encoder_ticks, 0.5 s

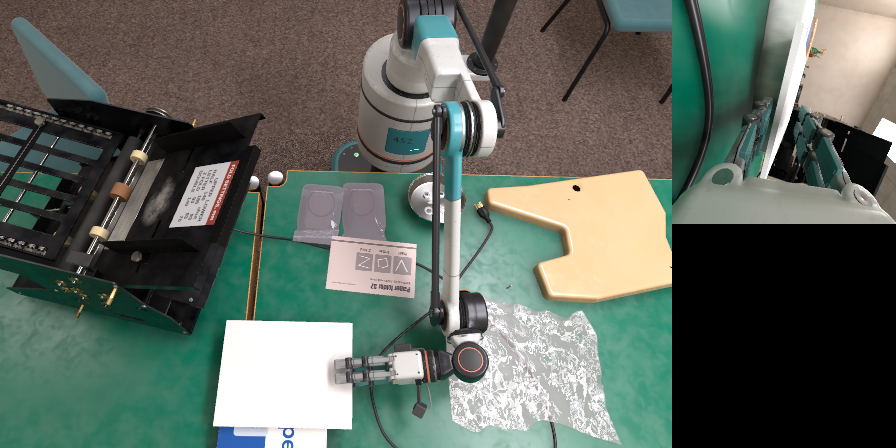R joints -5 78 130 -78 91 1, 851 -182 64, 7 -98 -21, 1 -21 98, 40. Torso joints 10. Camera 1022 -216 1078, -46 0 -89, -2 100 1
1997,2933,3522,1162,3078,2055,40,10

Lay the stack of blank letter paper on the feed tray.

2002,2935,3524,1162,3071,2053,0,10
